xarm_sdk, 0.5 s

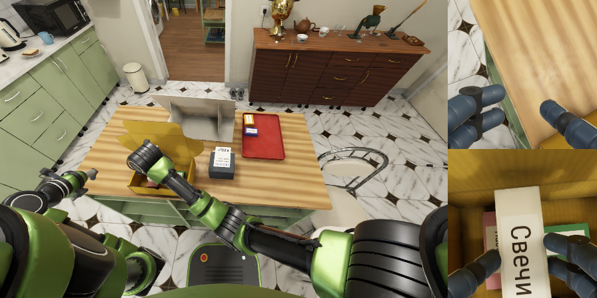R 458 296 127, 39 -3 -92, -6 -100 1, 35, tips 0 -26 145, 12 26 147, -12 26 147. L 355 511 173, 40 33 -85, 82 -54 17, 29, tips 0 24 146, 12 -23 146, -12 -23 147. Base. Head 0 54. Camera 105 3 745, 58 0 -81, 0 -100 0
right.set_servo_cartesian([457.8, 296.0, 126.8, 179.5, -22.9, -3.5])
right.set_gripper_position(234)
right.move_thumb(0.0, -25.5, 144.8)
right.move_index(11.5, 26.4, 146.7)
right.move_middle(-11.5, 26.3, 146.8)
left.set_servo_cartesian([355.5, 511.4, 172.7, 168.7, -29.4, 62.3])
left.set_gripper_position(199)
left.move_thumb(0.0, 23.9, 145.7)
left.move_index(11.5, -22.9, 146.3)
left.move_middle(-11.5, -22.5, 146.5)
base.move(0.0, 0.0, 0.0)
head.move(0.1, 54.4)

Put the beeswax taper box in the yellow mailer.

right.set_servo_cartesian([464.6, 332.2, 51.9, 179.9, -23.0, -3.5])
right.set_gripper_position(137)
right.move_thumb(0.0, -13.5, 141.0)
right.move_index(11.5, 16.0, 144.0)
right.move_middle(-11.5, 14.4, 143.8)
left.set_servo_cartesian([355.4, 511.1, 172.9, 168.7, -29.4, 62.3])
left.set_gripper_position(196)
left.move_index(11.5, -22.4, 146.4)
left.move_middle(-11.5, -22.8, 146.6)
base.move(0.0, -0.1, 0.0)
